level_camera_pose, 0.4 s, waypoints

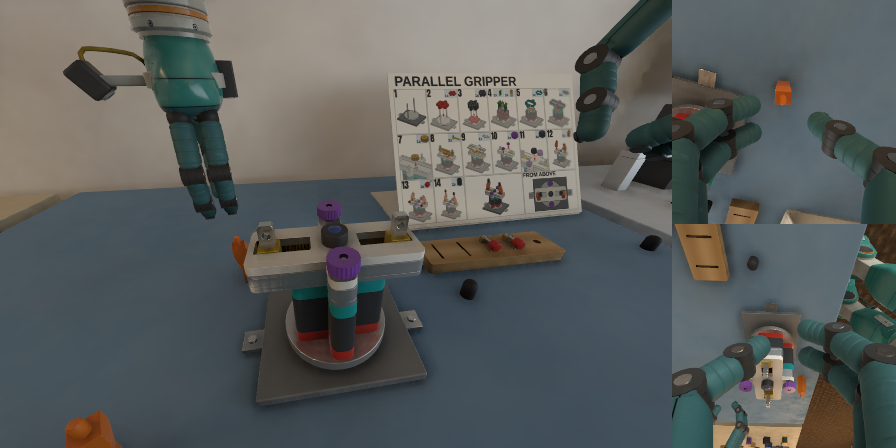R 208 26 183, -30 95 -5, 23 3 -97, 20, tips 0 -19 146, 12 18 147, -12 18 147. L -139 114 262, 0 100 0, -39 0 92, 34, tips 0 26 145, 12 -25 146, -12 -24 146. Base. Head -9 30. Camera 249, 0 51 86, 100 0 0
R552507296470595495523503403020t500500500i500500500m500500500 L465529315500600500461500592034t500500500i500500500m500500500 B500500500 E500500

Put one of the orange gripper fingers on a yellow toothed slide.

R552507296470595495523502403020i500500501m500501500 L467547316500600501462500592034 E501500
